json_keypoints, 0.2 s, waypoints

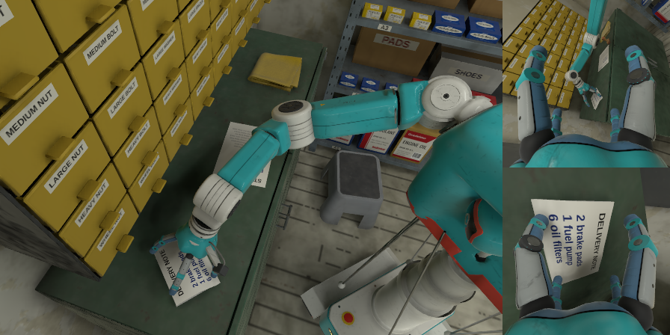R 653 -286 833, 43 4 -90, 70 -64 31, 126, tips 0 -71 123, 71 0 123, 0 70 123, -72 0 123. L 445 106 1044, -20 -98 -7, -92 21 -32, 126, tips 0 73 123, 73 0 123, 0 -73 123, -73 0 123. Camera 666 -7 1545, -30 -50 -81, -89 45 4
{"right": {"points": [601.5, -290.5, 941.6, 601.8, -238.8, 811.0, 704.4, -332.7, 855.7], "thumb": [0.0, -70.9, 122.9], "index": [70.9, 0.0, 123.3], "middle": [0.0, 70.4, 123.3], "ring": [-71.5, 0.0, 123.0]}, "left": {"points": [469.2, 223.7, 1052.6, 377.7, 122.1, 1020.6, 512.3, 90.9, 1068.0], "thumb": [0.0, 72.7, 123.1], "index": [72.8, 0.0, 123.1], "middle": [0.0, -72.8, 123.1], "ring": [-72.8, 0.0, 123.1]}}

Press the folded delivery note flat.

{"right": {"points": [601.2, -290.8, 936.1, 601.4, -239.1, 805.5, 704.0, -333.0, 850.1], "thumb": [0.0, -70.4, 123.2], "index": [71.0, 0.0, 123.2], "middle": [0.0, 70.3, 123.0], "ring": [-70.9, 0.0, 123.3]}, "left": {"points": [469.9, 223.3, 1052.3, 378.3, 121.7, 1020.2, 512.9, 90.5, 1067.7]}}
